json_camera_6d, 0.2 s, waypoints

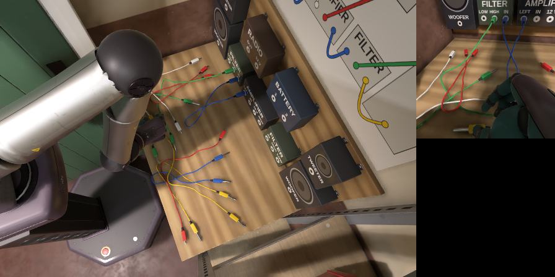R -192 -70 886, -25 -34 91, 94 -31 14, 12, tips 15 28 124, 15 66 125, 6 43 74, -10 40 66, -21 39 59. Base. Camera 892, 4 -30 -95
{"arm": {"position": [-0.192, -0.070, 0.886], "rotation": [-0.234, -0.887, -0.398, 0.940, -0.311, 0.139], "gripper": 0.012, "thumb": [0.015, 0.028, 0.124], "index": [0.015, 0.066, 0.125], "middle": [0.006, 0.043, 0.074], "ring": [-0.010, 0.040, 0.066], "little": [-0.021, 0.039, 0.059]}, "base": [0.000, 0.000, 0.000]}

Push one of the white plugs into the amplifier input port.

{"arm": {"position": [-0.192, -0.071, 0.883], "rotation": [-0.234, -0.887, -0.398, 0.940, -0.311, 0.140], "gripper": 0.012, "thumb": [0.015, 0.028, 0.124], "index": [0.015, 0.066, 0.126], "middle": [0.006, 0.043, 0.075], "ring": [-0.010, 0.040, 0.066], "little": [-0.021, 0.040, 0.059]}, "base": [0.000, 0.000, 0.000]}
